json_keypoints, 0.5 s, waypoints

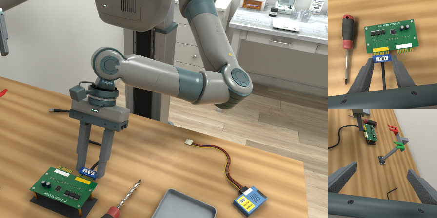R 647 -82 1058, 49 62 -62, 87 -27 42, 128. L 681 285 846, 43 5 -90, 12 -99 0, 44. Camera 999 609 1355, -74 -33 -59, -45 89 7
{"right": {"points": [588.0, -155.7, 1132.1, 582.3, -61.8, 1027.0, 710.8, -101.4, 1088.9]}, "left": {"points": [629.1, 278.9, 954.5, 684.6, 253.2, 846.3, 676.6, 317.0, 846.2]}}

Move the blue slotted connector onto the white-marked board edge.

{"right": {"points": [587.1, -156.1, 1132.3, 581.6, -62.2, 1027.3, 709.9, -101.8, 1089.4]}, "left": {"points": [621.9, 278.7, 954.7, 675.8, 257.6, 846.1, 669.5, 311.6, 846.1]}}
